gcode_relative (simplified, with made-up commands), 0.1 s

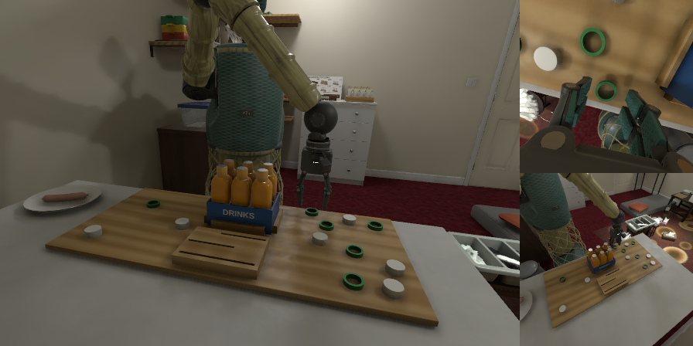R 678 186 61, -1 0 -100, -29 -96 0, 56. Camera 1374 -22 373, -95 7 -32, 7 100 3

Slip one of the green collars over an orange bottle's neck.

G91 G1 X0.0 Y-0.1 Z0.0
